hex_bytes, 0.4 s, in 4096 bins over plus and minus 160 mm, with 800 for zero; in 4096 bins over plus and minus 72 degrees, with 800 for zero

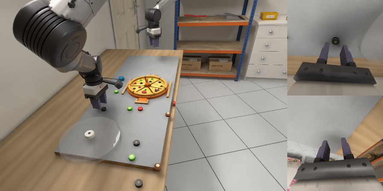R 45 368 1174, 0 100 0, -41 0 91, 35. L -216 441 641, 0 100 0, -35 0 -94, 34. Base. Camera 495, -3 54 84, 100 6 0

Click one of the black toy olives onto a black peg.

800800800800800800A057F27F28DD800800800A41800800800
